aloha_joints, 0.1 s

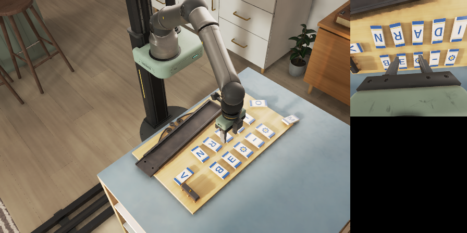R joints 11 49 -13 68 10 65 -23, 655 -200 100, -1 0 -100, 1 100 0, 52. Torso joints 510. Base. Camera 1140 -812 1091, -53 40 -75, 66 74 -7
[0.194, 0.850, -0.220, 1.183, 0.178, 1.133, -0.407, 0.47, 0.510, 0.000, 0.000, 0.000]

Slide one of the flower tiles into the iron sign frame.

[0.163, 0.948, -0.209, 1.061, 0.184, 1.151, -0.353, 0.47, 0.510, 0.000, 0.000, 0.000]
